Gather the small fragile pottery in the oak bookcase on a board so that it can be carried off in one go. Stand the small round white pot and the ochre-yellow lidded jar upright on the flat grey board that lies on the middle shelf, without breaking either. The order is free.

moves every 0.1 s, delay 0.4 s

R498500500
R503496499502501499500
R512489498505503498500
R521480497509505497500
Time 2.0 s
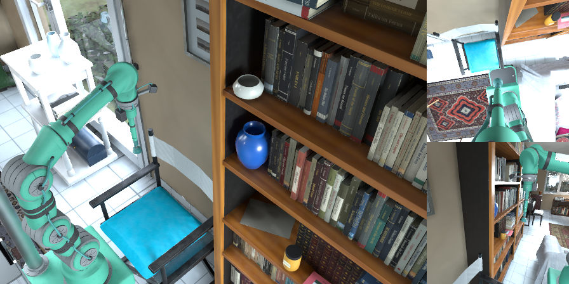C543 R429747500500600500569500427040e370700427

R528474497512506496500
R533470495514507495500
R536468495515508494500
R537466495515509494500
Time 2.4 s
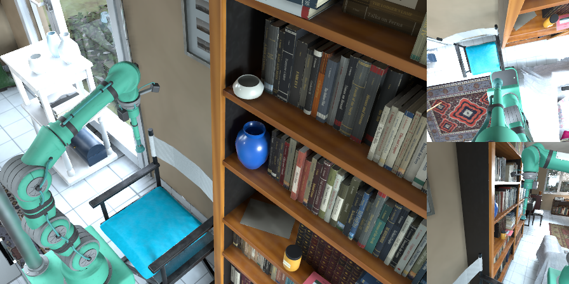C543 R433743499501600506566503425040e369700427

R537466495515509494500
R538467495515509494500
R537466495515509494500
R537466495515509494500
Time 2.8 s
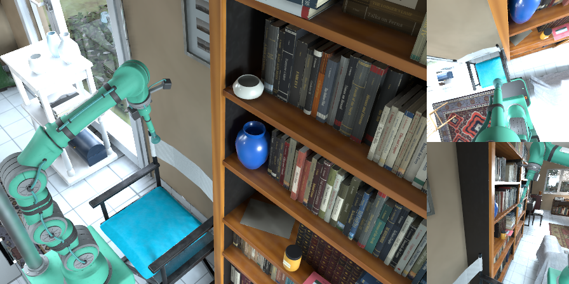C543 R449729497510596527558516420040e366699429

R537467495515509494500
R537467495515508493500
R537466495516508493500
R537466495516509494500
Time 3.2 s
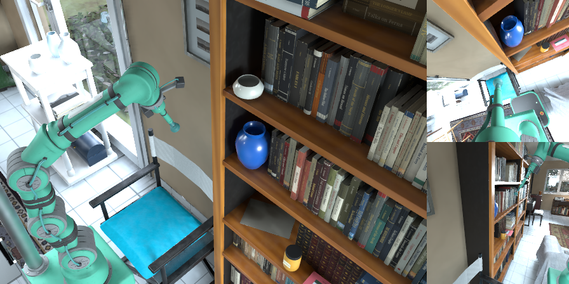C543 R467714494522586546549531418040e368699433

R538466495516509494500
R536467495515509494500
R534469495515508494500
R529473496513507495500
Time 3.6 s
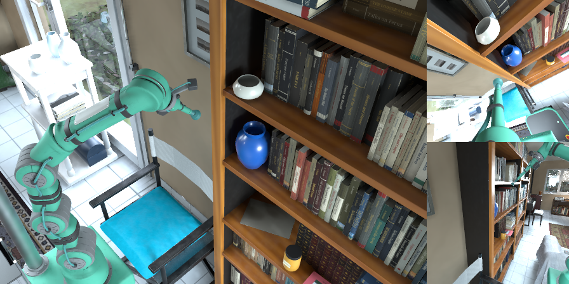C543 R482701492533573559543544421040e374698436

R523479497510506496500
R515485499508505497500
R509490499506503497500
R504494499503502498500
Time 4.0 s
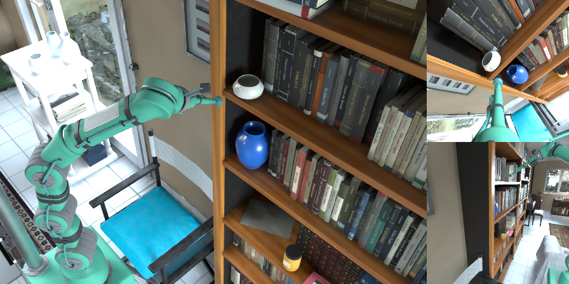C543 R501685489548554569537559428040e381698436

R502496499502501499500
R500498500
R499500500
hold
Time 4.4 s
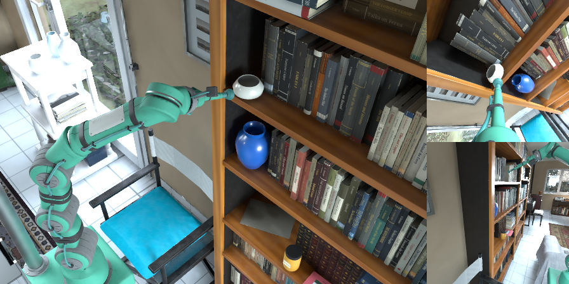C543 R508679488554545571535565433040e384699436

hold
hold
hold
R496500500
hold
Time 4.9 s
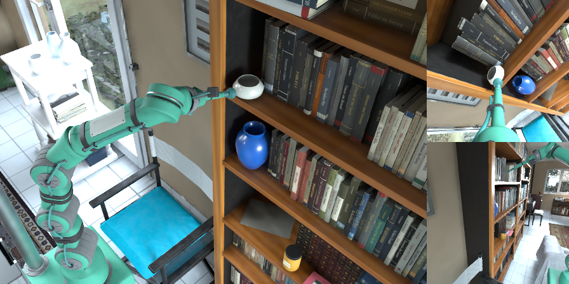C543 R509678488554544572535566433040e385699436

R496500500
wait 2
R501506508500500500460
R505512516
R507515520
R507514519
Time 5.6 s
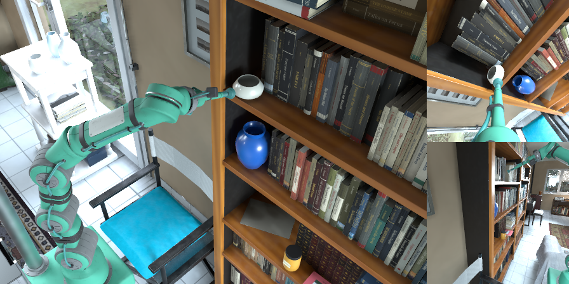C543 R508678488554544572535566433040e384699436

R505510516
R504507512
R504505509
R504503508
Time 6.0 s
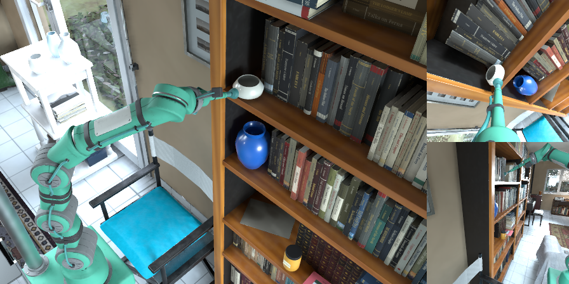C543 R512683494554544572535566433000e385699437

R503501508
R502501508
R501501504
hold
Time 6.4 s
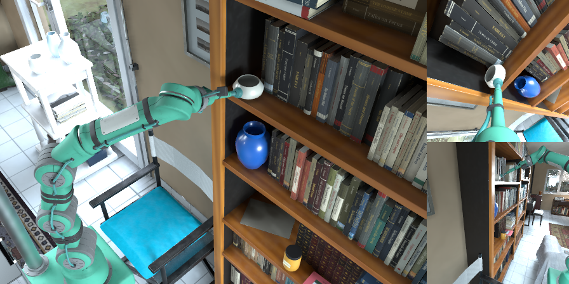C543 R515686500554544572535566433000e386699437

hold
R498500503
hold
hold
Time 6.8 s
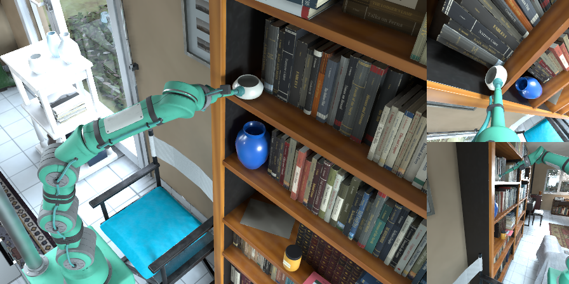C543 R516686502554544572535566433000e388699438

hold
hold
hold
R494491497
R490483491
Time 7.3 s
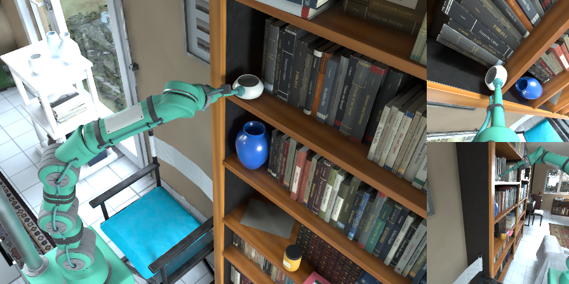C543 R516686502554544572535566433000e389699438

R487482483
R486488475
R484493466500499499500
R481497458500498500500
R479503453500498500500
R480510454500498500500
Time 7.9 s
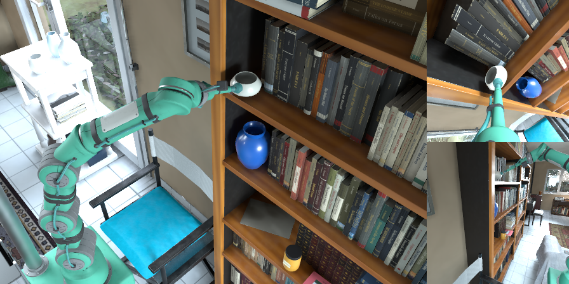C543 R514681498554544572535566433000e389699437

R483525463
R489540474499499501500
R494550487
R498553495
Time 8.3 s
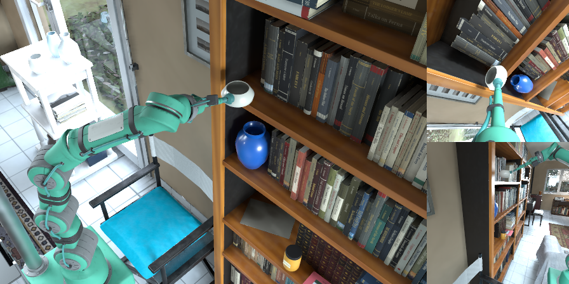C543 R506680480552543574538566435000e383699436

R499554499
R499554499499499500500
R499554499
R499554498
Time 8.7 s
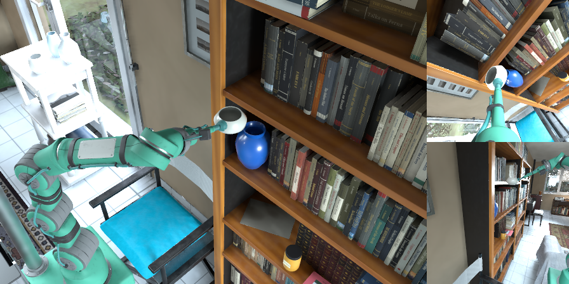C543 R502695468551543575539566436000e375699437

R498553499
R499553499500500501500
R499553499
R499554498
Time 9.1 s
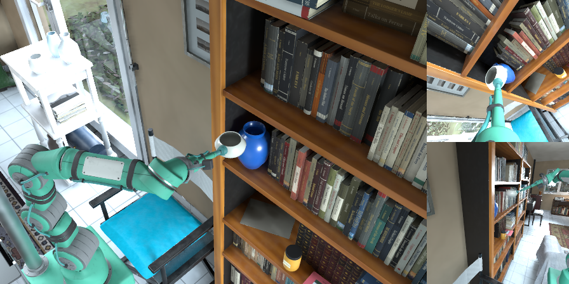C543 R502719468550543575540566436000e370701438

R498553499499499500500
R499553499
R500554498
R499553499
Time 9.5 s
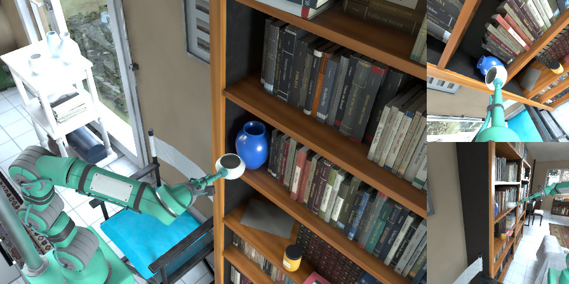C543 R503743467549543576540566436000e370703438

R499553499500500500500
R499553499
R499553499500500500500
R499553499
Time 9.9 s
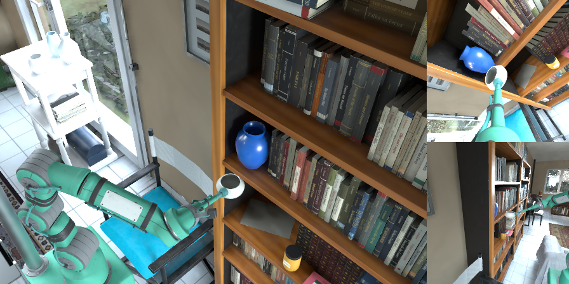C543 R503768467548544576540566436000e376704437

R499553498500500500500
R500553499
R501553502
R503552505499500500500
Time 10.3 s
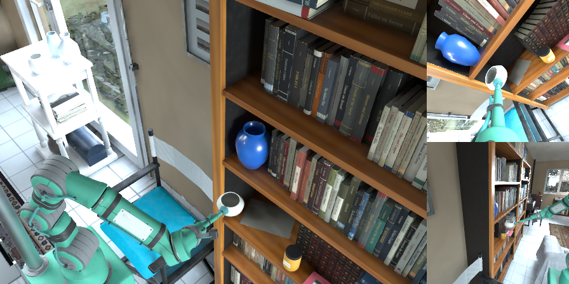C543 R504791467548543576541566437000e386707433

R507550510
R511548517
R515543525
R519536531
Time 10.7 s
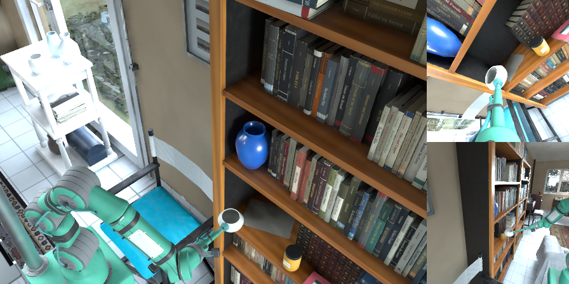C543 R505815467547543577542566437000e401714429

R523528536
R526520540
R527514543
R527509544
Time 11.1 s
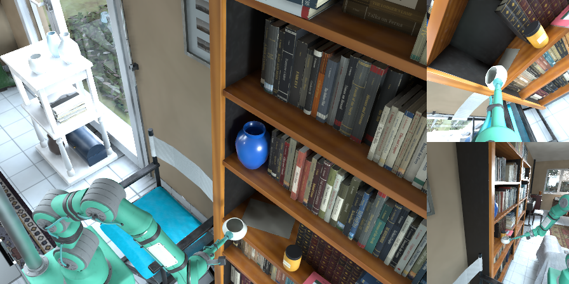C543 R510837474547544577542566437000e417725427

R526506542
R524505539
R520503532
R515501525
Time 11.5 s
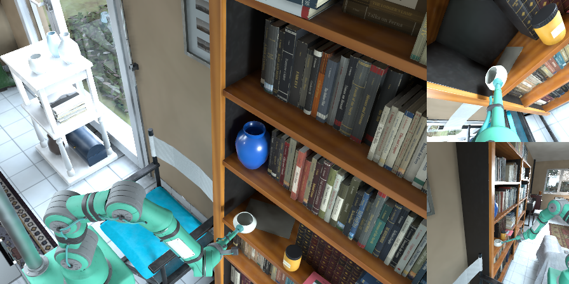C543 R522848491546544577542565437000e430734434

R510500517
R506500511501501500500
R504499507
R502499504
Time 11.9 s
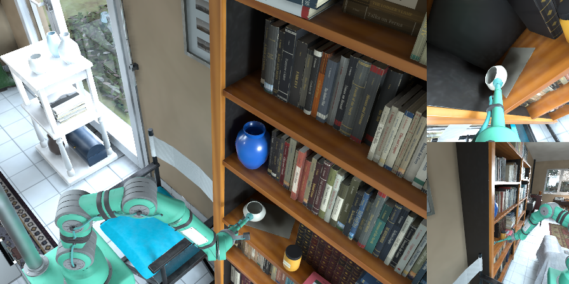C543 R533851507547544577542565437000e437740443

R500500502
hold
hold
R498499500
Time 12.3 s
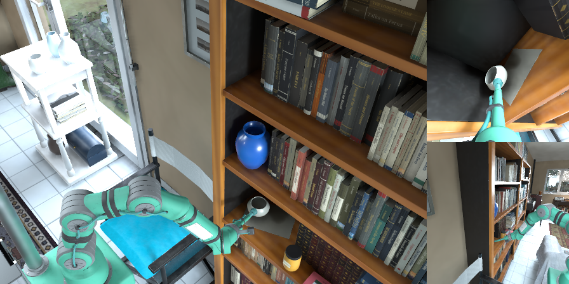C543 R537852513547544577541566437000e439742446

hold
hold
hold
R499499499
Re508501501
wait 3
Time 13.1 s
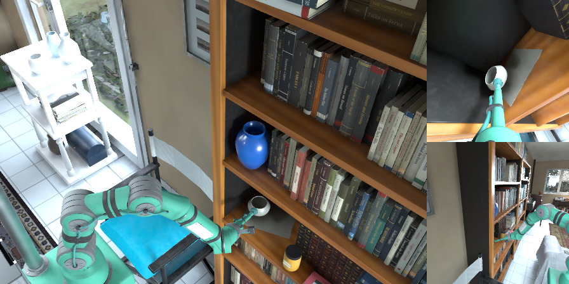C543 R537852513547544577541566437000e440742446

R499506501
R499512501
R499515501
R500513501499501499500
R500509501
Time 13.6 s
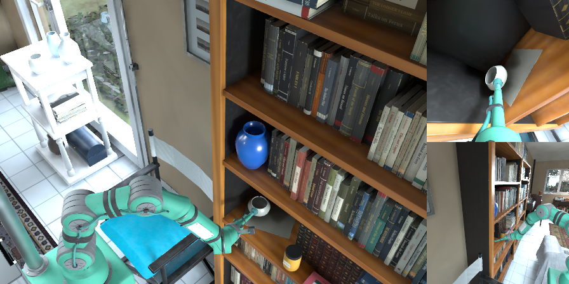C543 R537852513547544576541566437000e440742446

R498507501
R498505500
R499503500
hold
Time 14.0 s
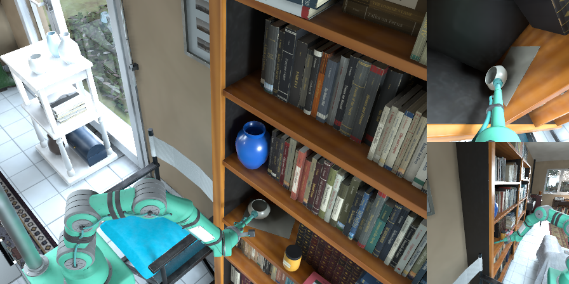C543 R538858514548544576541565437000e443746447

hold
R499502500499500500530
hold
hold
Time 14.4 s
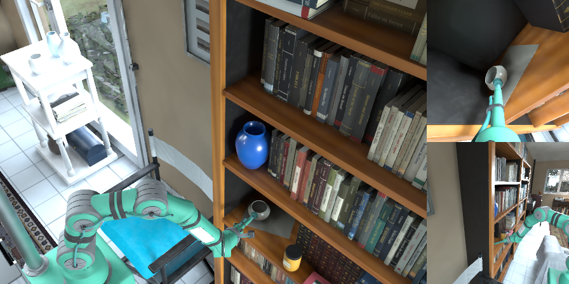C543 R538860514548544576541565436000e443748447

hold
hold
hold
R496498495
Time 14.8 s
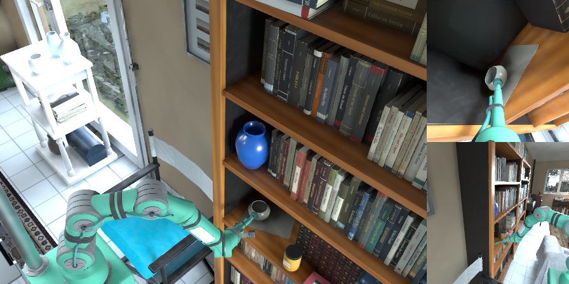C543 R538860514547544576541565436000e444748447

R491497487501500500500
R489496477502501500500
R492496469504503499500
R495494462507505498500
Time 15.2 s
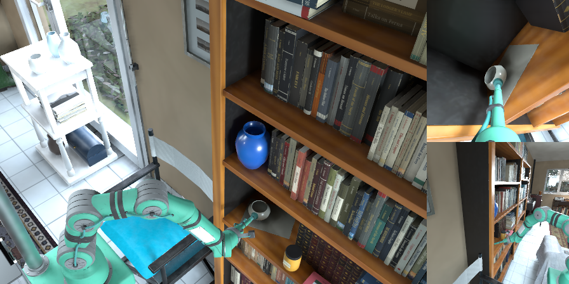C543 R538861514547545576541565436040e443748447

R496494455509506498500
R499494451511506498500
R503495450511506498500
R507497451510506498500
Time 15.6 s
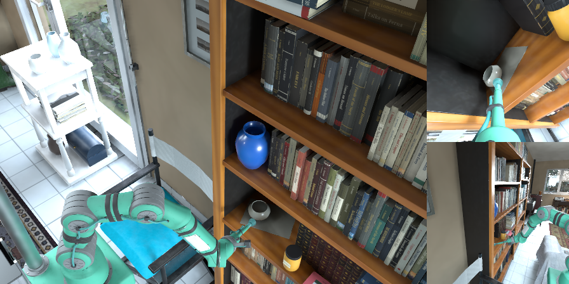C543 R535859502550541576540568438040e441746442

R512498452510506498500
R517501453509506498500e516526473
R522503455508506498500e520527474
R524504460506505498500
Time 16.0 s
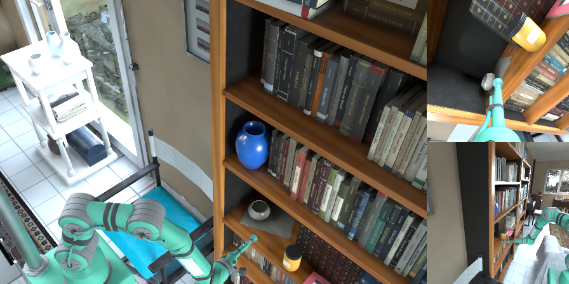C543 R535856481559527576536576445040e441750430

R525504465505504498500
R521504471505503499500
R516503477504503499500
R511502483502503499500
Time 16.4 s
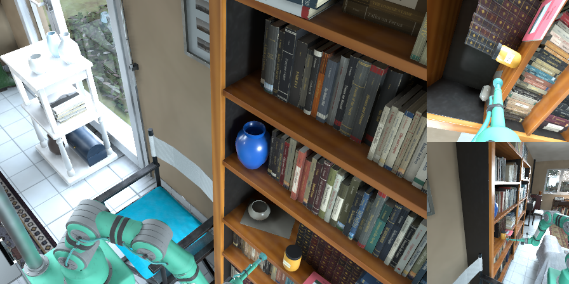C543 R544857460565516574534581453040e446759418

R508501488501502499500
R505500493501502500500
R502500496501501500500
R500499498
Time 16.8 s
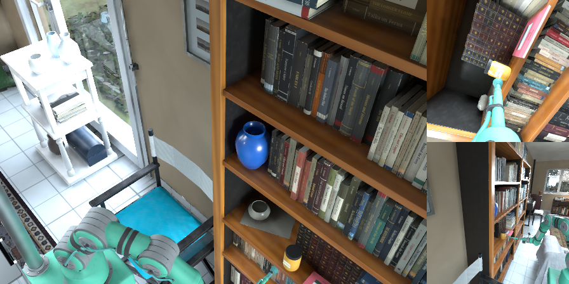C543 R553859448568510572534584457040e451768410

hold
hold
hold
R506500507502501498460
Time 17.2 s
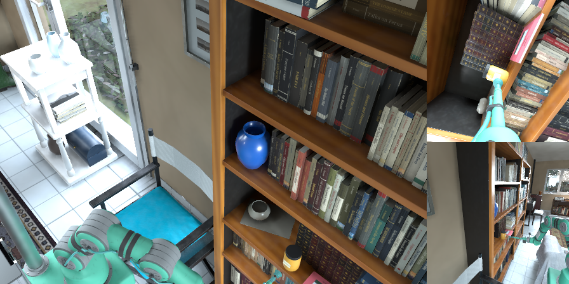C543 R555859445569509572533584458040e452770409

R513501515505501496500
R514502518505500495500
R512501514504500496500
R509500511502500497500
R506499508
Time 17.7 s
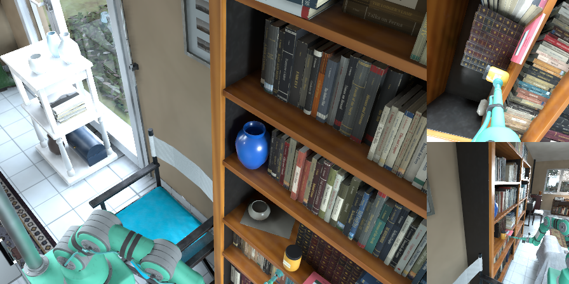C543 R558859447570506571535584459040e452772409

R505499508
R505499507
R503499504
hold
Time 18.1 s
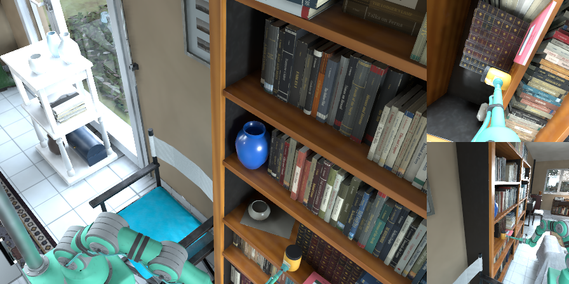C543 R563860453570499572539584463000e457780413

R499500501
R499500501501500500500
hold
hold
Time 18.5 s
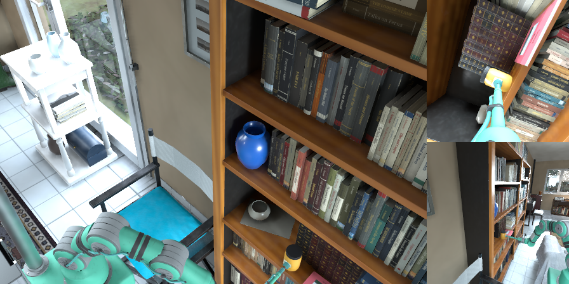C543 R565860455570498572539584463000e458781415

R493492499
R487486499
R482486507
R477492519
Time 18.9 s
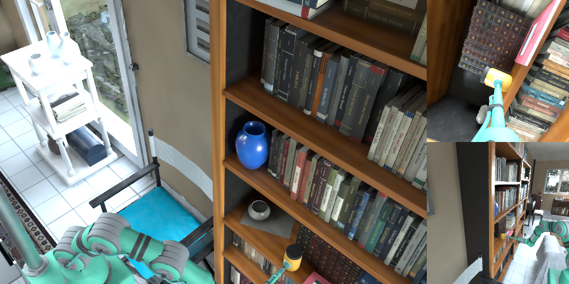C543 R566860455570498572540585464000e458781415

R474495530
R474496537
R481497542500499500500
R492498545
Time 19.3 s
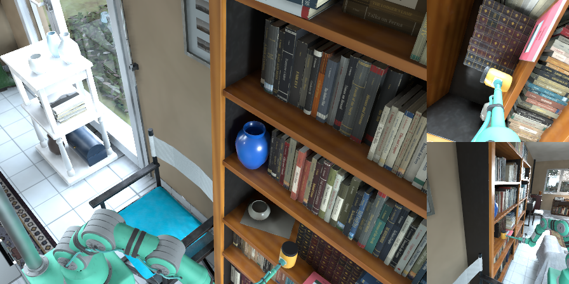C543 R560856457570499571539585464000e455775415

R504499546500498499500
R512500545
R515500543
R514499541
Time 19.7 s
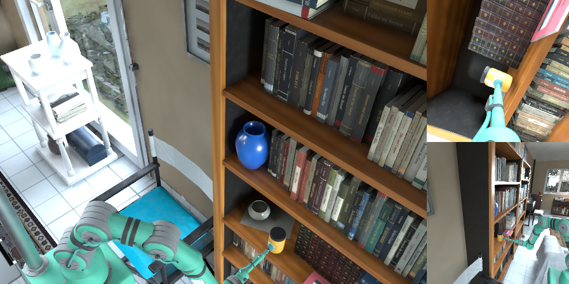C543 R551854475570499571539585463000e452769425

R512499534
R509499527
R506498518
R503499512
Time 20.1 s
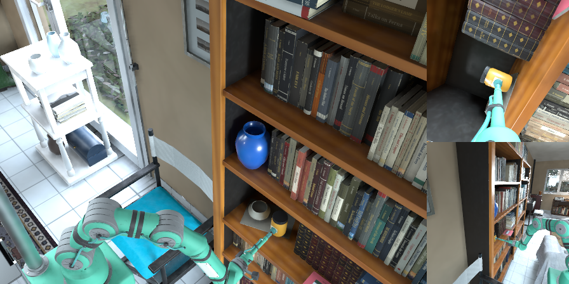C543 R557855494569498573540584464000e455772436

R502499507
R501499504
R499499502
hold
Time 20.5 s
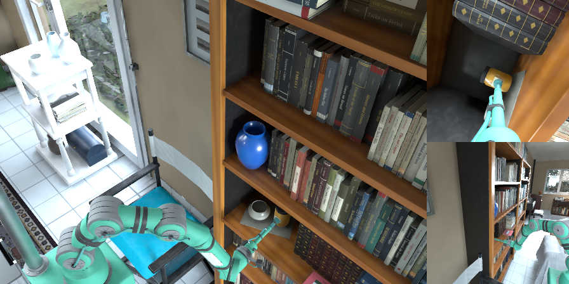C543 R562855505569498573540584464000e457773444

R498499500501500500500
hold
hold
R498504499501500499500
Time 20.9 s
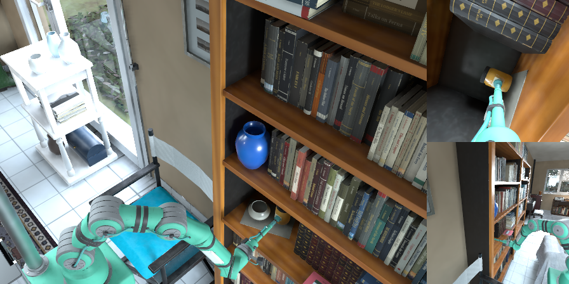C543 R562855507569498573540584464000e457774446

R497509498502500498500
R496510498502500498500
R497506499502501498500
R498503499
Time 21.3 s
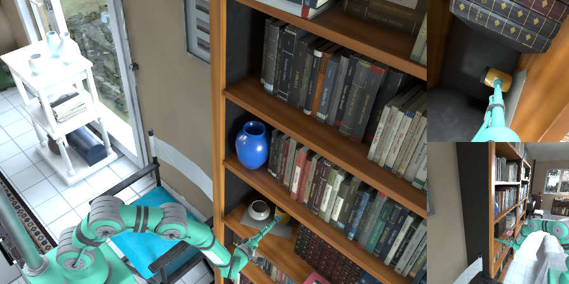C543 R562855507569498573540584465000e457774446

R498502500
hold
hold
R498501500500499500530
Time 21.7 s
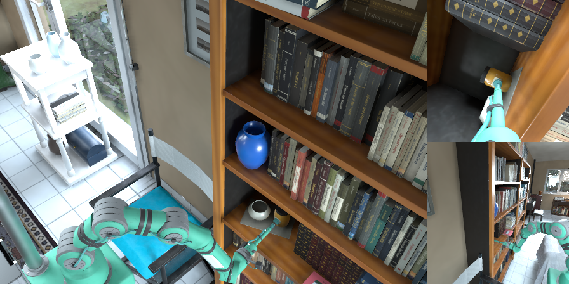C543 R562859506569494572542584467000e458780445

hold
hold
hold
hold
hold
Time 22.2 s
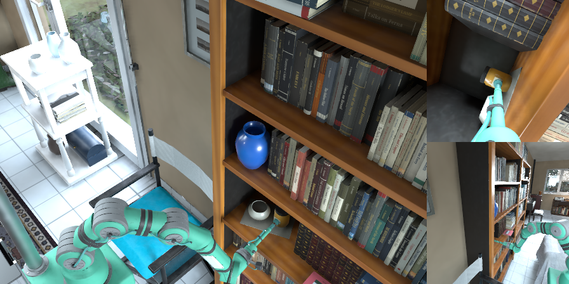C543 R562859506568494573543584467000e458780445

hold
hold
hold
hold
R495498495
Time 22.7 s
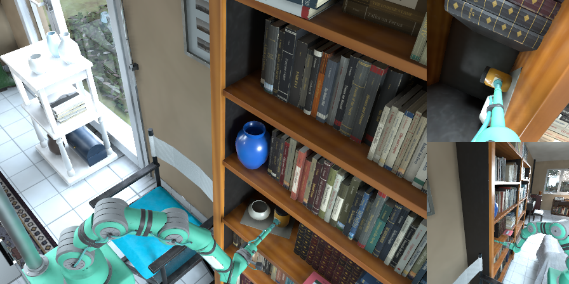C543 R562859506568494573543584467000e458781445

R488497488
R481496482
R476495478
R474494473499500500500
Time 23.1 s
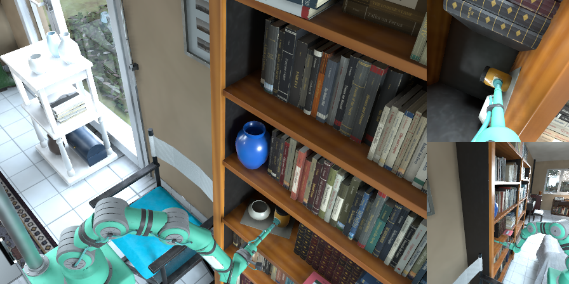C543 R561860506568494573543584467040e458781445

R471493469499500501500
R469492467
R468492467500499501500
R470493469499499501500
